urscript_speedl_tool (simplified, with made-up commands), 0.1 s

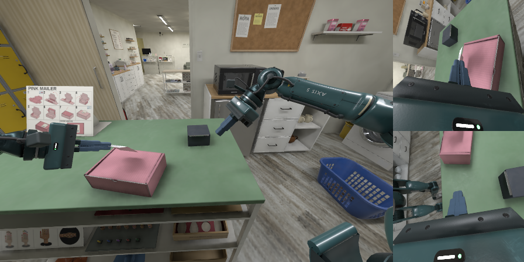R 81 235 383, -64 77 -9, -14 0 99, 0. L -281 251 322, 65 48 59, -10 82 -56, 0. Base. Head -18 31. Camera 1307, 0 52 85, 100 0 0

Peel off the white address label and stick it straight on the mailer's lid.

right: speedl(in_tool([0.000, 0.000, 0.000, 0.00, 0.00, 0.00]), a=5)
right: rq_move(255)
left: speedl(in_tool([0.000, 0.000, 0.000, 0.00, 0.00, 0.00]), a=5)
left: rq_move(255)
set_base([0.000, 0.000, 0.00])
set_head([0.00, 0.00])
